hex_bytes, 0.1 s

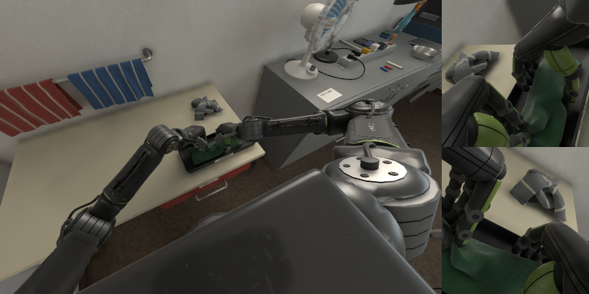R 6 539 367, -18 98 -4, -40 -4 91, 65, tips 15 7 124, 21 87 125, 4 87 125, -13 88 122, -27 89 109. L -69 508 330, 23 97 0, -28 7 -96, 0, tips 16 -33 125, 22 -47 125, 4 -47 126, -13 -47 121, -28 -49 109. Base. Head -26 57. Camera 1349, 0 84 54, 100 0 0

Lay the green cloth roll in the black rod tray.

80E80177F800800800514800800800800800800800800800800800800800800800800800800800800800FFF800800800800800800800800800800800800800800800800800800800800
